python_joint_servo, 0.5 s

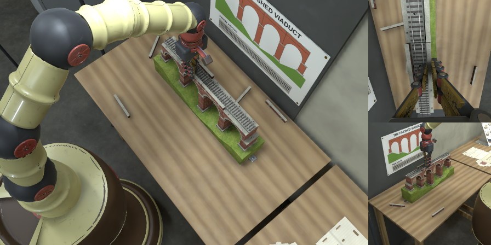R joints -6 16 29 87 0 48 -83, 618 61 232, 0 0 -100, -100 1 0, 9. Torso joints 258. Base. Camera 223 -429 1298, 22 31 -93, 78 -63 -3
arm.servo_j([-0.102, 0.274, 0.506, 1.512, -0.001, 0.843, -1.453])
arm.gripper.move(0.009)
torso.move(0.258)
base.move(0.000, 0.000, 0.000)

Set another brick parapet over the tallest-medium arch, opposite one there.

arm.servo_j([-0.102, 0.273, 0.507, 1.514, -0.002, 0.842, -1.461])
arm.gripper.move(0.024)
